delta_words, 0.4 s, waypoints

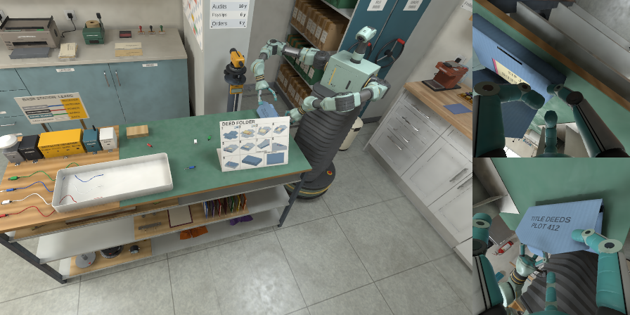R 309 1028 1464, 34 78 -53, 51 32 80, 128, tips 0 -99 137, 39 22 147, -62 36 146. L 455 1119 1356, -49 86 12, 84 51 -21, 10, tips 0 0 147, 17 -10 108, -16 -10 108. Base. Camera 1162, 7 74 66, 100 -10 0

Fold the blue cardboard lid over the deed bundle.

R right 52 down 35 away 4 tipaway 11 cw 15 tipleft 5 close 1t500500499i498501500m500500500 L down 6 tipright 1 open 11t500517507i499500500m500500500 B500500500
